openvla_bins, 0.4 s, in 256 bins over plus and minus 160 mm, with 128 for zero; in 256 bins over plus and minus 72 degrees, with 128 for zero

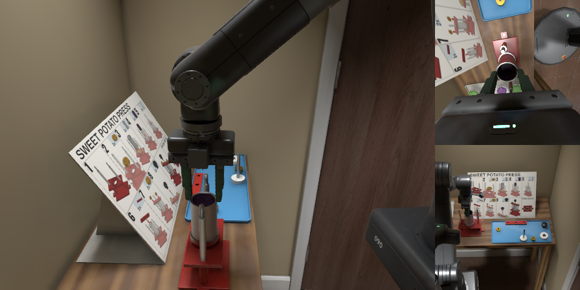R -26 90 552, 1 91 42, 99 4 -10, 46. Base. Camera 498, 0 -91 -43

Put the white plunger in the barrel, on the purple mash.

139 83 150 128 128 128 99 128 128 128
